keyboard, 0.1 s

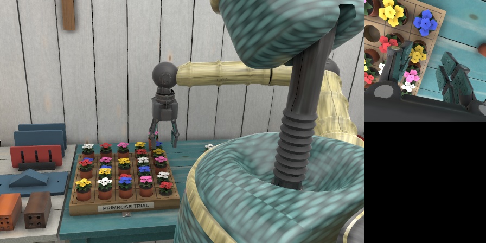R -39 503 1087, 0 100 1, 98 0 18, 56. Base. Camera 1475, 2 37 93, 100 -5 0

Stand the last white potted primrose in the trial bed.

> d19 w9
